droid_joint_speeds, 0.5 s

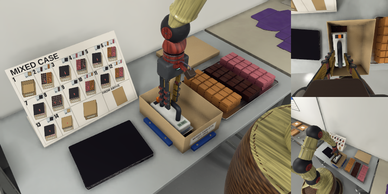R joints -11 10 39 107 0 24 11, 465 87 144, -1 0 -100, 0 -100 0, 32. Torso joints 367. Base. Camera -6 545 778, 58 -43 -69, -60 -80 -1

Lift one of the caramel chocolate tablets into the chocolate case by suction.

[0.01, 0.00, 0.00, 0.01, 0.00, 0.00, -0.01, 0.93, 0.000, 0.000, 0.000, 0.000]
